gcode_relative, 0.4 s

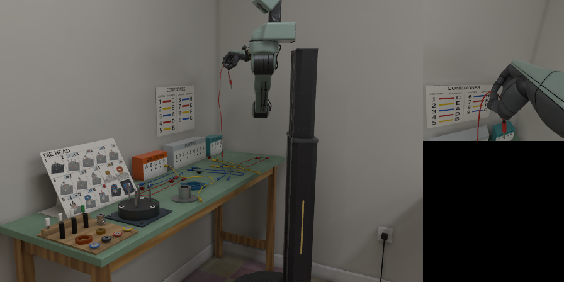R 290 -451 617, 68 -9 -72, 42 -76 49, 0, tips 23 47 129, 25 62 131, 8 54 75, -13 51 68. Base. Camera 193 1939 586, 7 -98 -18, -100 -7 0

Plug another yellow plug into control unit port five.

G91 G1 X60.6 Y34.9 Z2.8 A1.6 B-3.5 C6.4 S0.0
M100 (thumb) -0.9 -2.6 2.0
M100 (index) -0.4 1.9 1.1
M100 (ring) 0.0 0.5 -1.0
